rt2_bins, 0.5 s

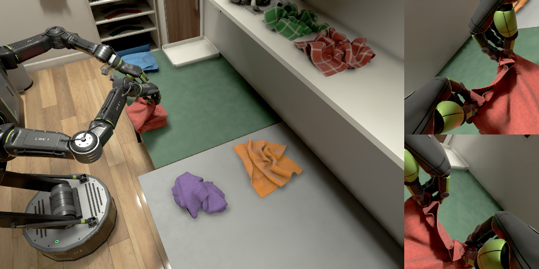R 627 -63 947, 13 6 -99, 90 41 14, 1, tips 15 42 125, 21 58 127, 4 58 126, -13 49 121, -27 51 109. L 604 70 938, 12 -6 -99, -90 42 -14, 0, tips 21 -62 119, 21 -78 125, 4 -51 124, -12 -61 121, -27 -87 110. Base. Camera 438 -1016 1803, 28 59 -76, 90 -43 0

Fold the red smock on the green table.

0 148 128 85 115 155 128 255 128 128 128 128 128 128 128 128 128 128 128 128 128 128 128 148 128 87 141 155 128 255 128 128 128 128 128 128 128 128 128 128 128 128 128 128 128 128 128 128
